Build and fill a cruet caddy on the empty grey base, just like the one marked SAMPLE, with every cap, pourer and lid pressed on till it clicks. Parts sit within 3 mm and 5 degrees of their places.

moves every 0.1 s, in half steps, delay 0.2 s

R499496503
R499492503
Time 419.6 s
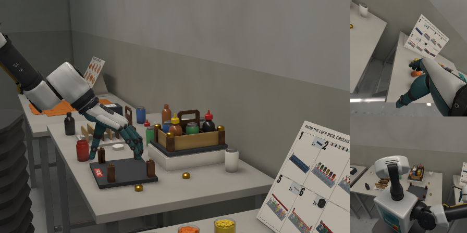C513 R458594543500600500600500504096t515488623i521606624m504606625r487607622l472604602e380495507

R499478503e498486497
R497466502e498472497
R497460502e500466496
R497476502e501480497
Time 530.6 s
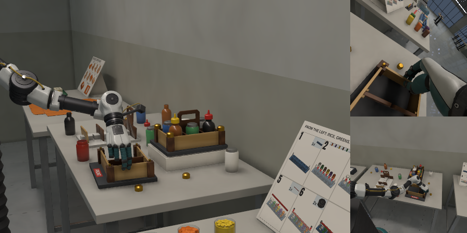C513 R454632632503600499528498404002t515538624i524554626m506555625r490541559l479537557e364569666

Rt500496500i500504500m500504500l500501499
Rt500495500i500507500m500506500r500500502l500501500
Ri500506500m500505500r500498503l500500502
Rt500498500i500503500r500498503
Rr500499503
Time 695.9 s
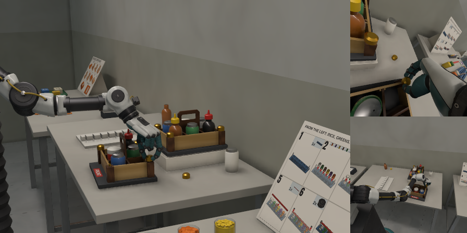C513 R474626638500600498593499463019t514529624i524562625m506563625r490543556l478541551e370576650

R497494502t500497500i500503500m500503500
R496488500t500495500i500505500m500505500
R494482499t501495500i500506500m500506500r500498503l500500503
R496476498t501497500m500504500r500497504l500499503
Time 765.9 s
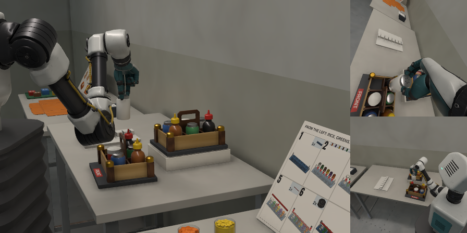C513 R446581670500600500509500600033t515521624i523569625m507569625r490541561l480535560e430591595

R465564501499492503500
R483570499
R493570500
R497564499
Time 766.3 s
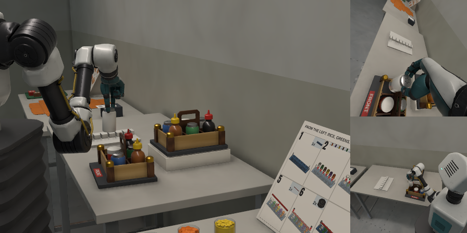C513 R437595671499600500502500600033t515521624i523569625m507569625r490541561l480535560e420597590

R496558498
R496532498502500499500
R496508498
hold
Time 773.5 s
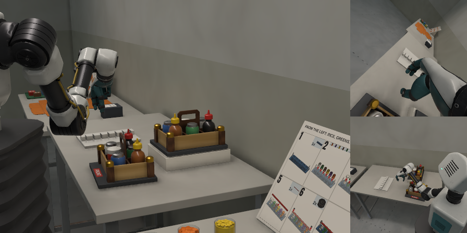C513 R425596696502600505459496591045t515517624i523577626m507577625r490540565l479539560e415585606

done
